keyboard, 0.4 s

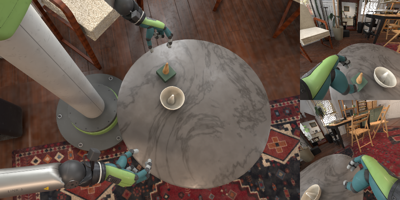R -26 697 13, 52 65 56, 73 0 -68, 38, tips 15 20 124, 24 73 125, 6 73 125, -10 40 66, -21 39 60. L 46 766 469, 21 79 -58, -94 0 -33, 60, tips 15 -9 124, 24 -84 126, 6 -84 125, -10 -40 66, -22 -39 60. Camera 930, 0 96 29, 100 0 0

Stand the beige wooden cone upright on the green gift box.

L> a28 r36 w24 k7 l2
